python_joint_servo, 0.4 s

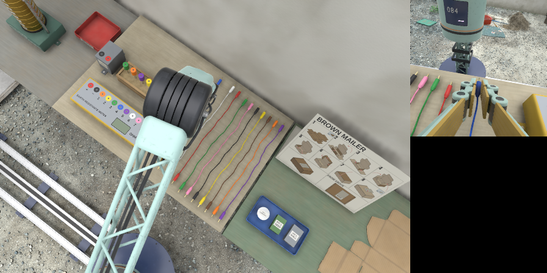R joints -13 61 95 9 76 4, 569 178 80, -78 -4 -62, -5 100 0, 11. Torso joints 155. Camera 419 0 1282, 26 8 -96, 58 -81 9
arm.servo_j([-0.232, 1.062, 1.652, 0.151, 1.320, 0.078])
arm.gripper.move(0.011)
torso.move(0.155)

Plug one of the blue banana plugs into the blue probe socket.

arm.servo_j([-0.231, 0.857, 1.684, 0.118, 1.245, 0.112])
arm.gripper.move(0.000)
